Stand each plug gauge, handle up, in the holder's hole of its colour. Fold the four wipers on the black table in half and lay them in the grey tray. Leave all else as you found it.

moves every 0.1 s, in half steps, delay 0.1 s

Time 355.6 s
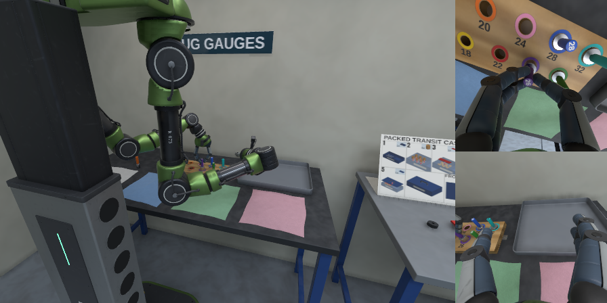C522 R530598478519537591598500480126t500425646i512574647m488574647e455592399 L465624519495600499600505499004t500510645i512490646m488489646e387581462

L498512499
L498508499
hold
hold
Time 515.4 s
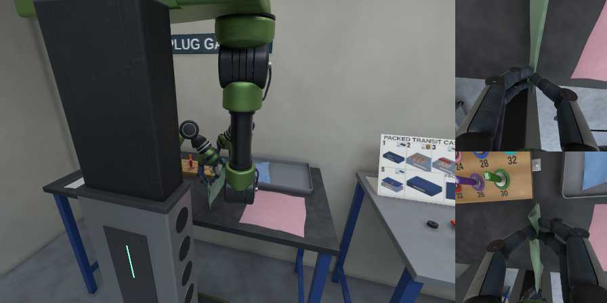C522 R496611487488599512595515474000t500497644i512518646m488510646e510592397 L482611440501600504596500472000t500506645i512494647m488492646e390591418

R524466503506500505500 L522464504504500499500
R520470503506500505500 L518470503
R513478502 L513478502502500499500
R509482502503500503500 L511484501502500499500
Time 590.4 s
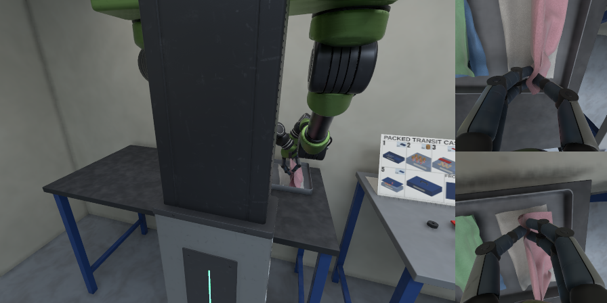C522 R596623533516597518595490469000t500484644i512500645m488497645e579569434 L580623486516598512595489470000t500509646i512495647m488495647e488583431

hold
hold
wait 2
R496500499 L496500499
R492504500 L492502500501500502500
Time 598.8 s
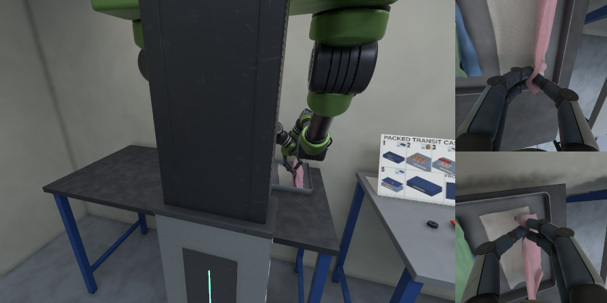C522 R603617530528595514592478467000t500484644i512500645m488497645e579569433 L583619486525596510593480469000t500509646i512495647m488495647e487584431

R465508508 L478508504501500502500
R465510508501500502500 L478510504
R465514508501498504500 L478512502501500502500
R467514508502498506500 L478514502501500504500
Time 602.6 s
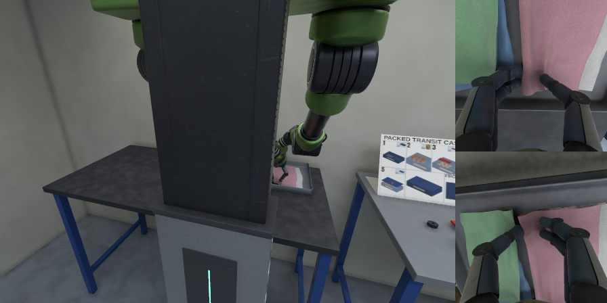C522 R575636539496597524596510474026t500478645i512521647m488521647e575567437 L565637491509598515596495471027t500522645i512479646m488479646e480587428

R484492503 L478494504
R484488501 L478494504t500497499i500503499m500503499
R484482503 L478488504t500495499i500504499m500504499
R484478501 L482482503t500499500i500501500m500501500
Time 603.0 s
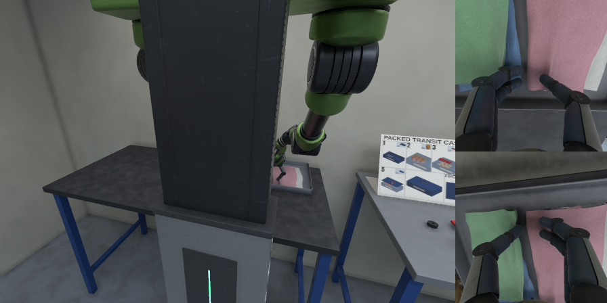C522 R573636539495597524596511474026t500478645i512521647m488521647e575566438 L561636492509598515596495471026t500522645i512479646m488479646e478587428

R485472500 L486472502t500502501i500498501m500498501
R489464499 L490464501m500498501
R494454500 L494452500
R498448499 L498446499
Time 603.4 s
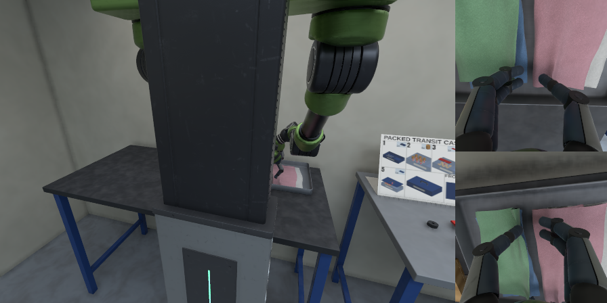C522 R570631540496597524596511474026t500478645i512521647m488521647e574567437 L559632493510598515596495471025t500521645i512480647m488480646e477587427

R499450498 L501446498
R501456498 L505456496
R503468497 L505468496
R503478497 L504478499
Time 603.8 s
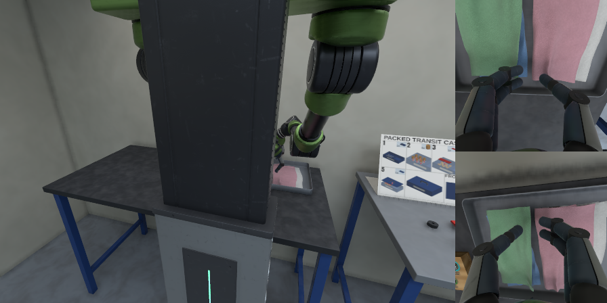C522 R570623540496597524596511474026t500478645i512521647m488521647e573568437 L559623493510598515596495471026t500522645i512479647m488479647e478587428

R501488498 L501488498
hold
hold
hold
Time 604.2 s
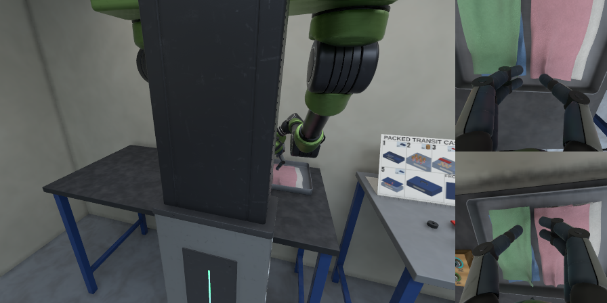C522 R571620540495597524596511474026t500478645i512521647m488521647e574568437 L560621492509598515596495471026t500522645i512479647m488479647e479587429

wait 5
R500492492t500492500i500508500m500508500 L495494497t500508500i500492500m500491500
R501484483502500499500t500484500i500517500m500517500 L490486495t500517500i500483500m500483500
R502476472t500476500i500524500m500524500 L483478492t500524500i500476500m500476500
R503468462502500499500t500473500i500527500m500528500 L476472490502500501500t500527500i500473500m500472500
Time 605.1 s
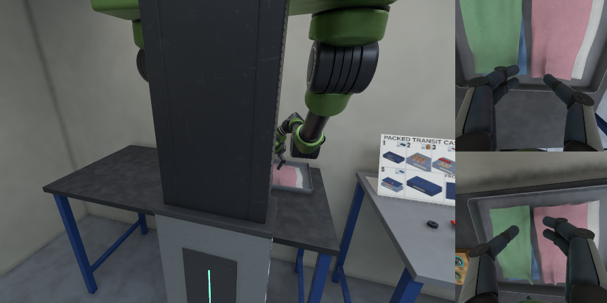C522 R571619538496597524596511474045t500468646i512530647m488530647e574569436 L559619492510598515596495471046t500532646i512469647m488470647e478587429

R505458453504500499500t500472500i500528500m500529500 L469464488t500527500i500472500m500472500
R506452442504500499500t500472499i500526499m500526499 L463456486502500501500t500527500i500472500m500471500
R509448431504500499500t500481500i500519500m500518500 L454450484502500501500m500481500
R511448417504500499500i500512500m500511500 L445448483504500501500t500511500i500488499m500488499
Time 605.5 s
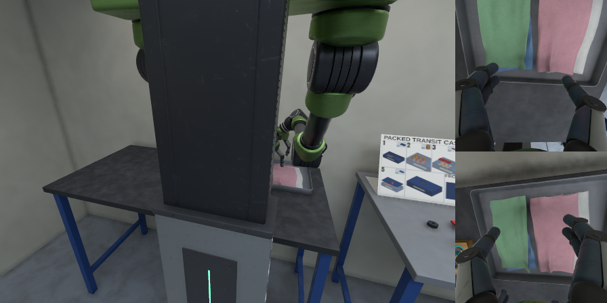C522 R572611530496596527596511474111t500435646i512563648m488563647e573575428 L553613490509598516596496471113t500565646i512436648m488435648e476588427

R515456408505500496500t500493499i500508499m500508499 L437450483504500501500t500507499i500494499m500494499
R515466402505502494500t500496499 L428456484504500501500
R518474397504502493500i500503499 L423466487
R519480396504502493500t500499500 L421474488504500501500t500501500i500499500
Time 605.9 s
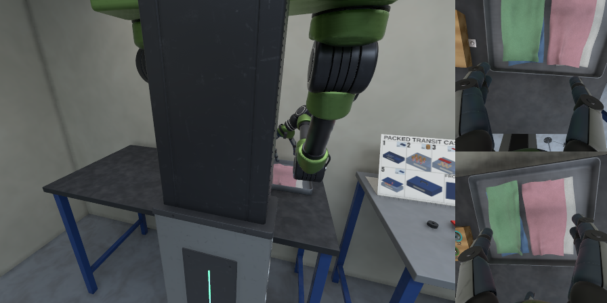C522 R575604514499595530596510474126t500425645i512573647m488573647e572582416 L542604488509598519596497471126t500575645i512427647m488426647e471589424

R519484396506502492500m500501500 L420478490
R519486396506502492500 L419482488505500503500
R519486396504502493500 L417482489505498503500
R521486396504502493500 L417482489
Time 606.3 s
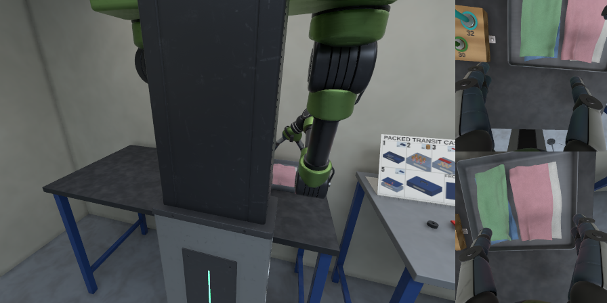C522 R579601496504594534596506473126t500425645i512574646m488574646e570588401 L528601486509597521596498471126t500575645i512426647m488426646e465591419

R519486396504502493500 L418482491504500501500
R520486398504502493500 L420482490504500501500
R518486405504502493500 L426482490
R517486416505500494500 L433484491502500501500
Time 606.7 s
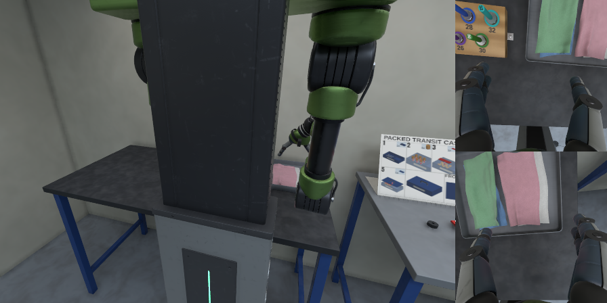C522 R583598477508593537596503472126t500425645i512574646m488574646e566592386 L513597485509597524596499471126t500575645i512426647m488426646e460592413

R515490429503500495500 L444488494502500501500
R512492440503500495500 L454490493502500501500
R507494454 L465492494
R505494467501502498500 L474494495
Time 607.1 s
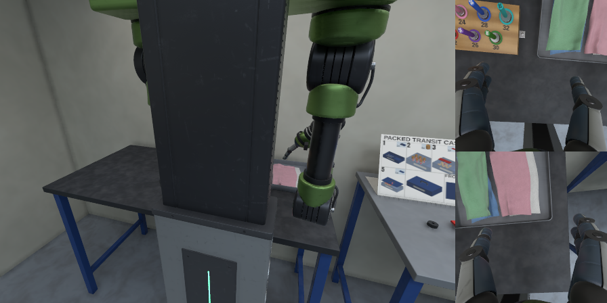C522 R585597465511591539596501472126t500425645i512574646m488574646e562593375 L503595484508596526596499471126t500575645i512426647m488426646e457592410

R503496480
R502498491 L493498498
hold
hold
